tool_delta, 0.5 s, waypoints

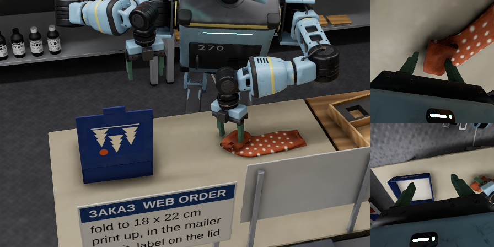R -102 1082 1546, 1 100 -1, 95 0 30, 90. L 182 1264 1460, 14 99 -10, 77 -17 -61, 66. Base. Camera 1293, 2 64 77, 100 -2 0

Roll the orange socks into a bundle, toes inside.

R500500500499500500500 L500504514501500500460 B500500500
